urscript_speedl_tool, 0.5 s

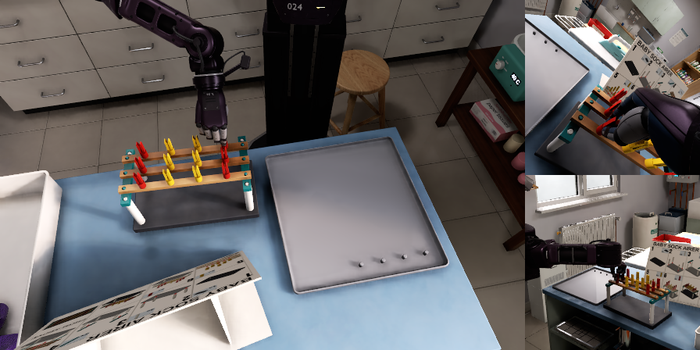R -105 637 499, 2 100 -7, 7 -7 -100, 0, tips 12 31 104, 13 47 105, 5 38 54, -8 35 48, -18 35 44. Base. Camera 809, -2 84 53, 100 3 0

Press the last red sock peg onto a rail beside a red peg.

speedl(in_tool([0.000, 0.001, -0.027, 0.00, 0.00, 0.00]), a=5)
rq_move(212)
set_thumb([-0.003, -0.033, 0.004])
set_index([-0.004, 0.034, 0.004])
set_middle([0.000, 0.000, 0.008])
set_ring([0.000, -0.002, 0.005])
set_little([0.000, 0.000, 0.003])
set_base([0.000, 0.000, 0.000])
